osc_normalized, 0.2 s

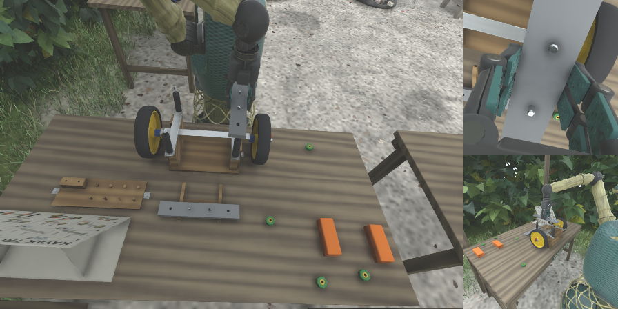R 613 -24 305, 0 0 -100, 15 99 0, 49. Base. Camera 1142 -130 768, -57 11 -82, 9 99 8

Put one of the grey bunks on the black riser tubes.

[-0.021, 0.018, -0.050, 0.002, -0.001, 0.044, 0.38, 0.000, 0.000, 0.000]
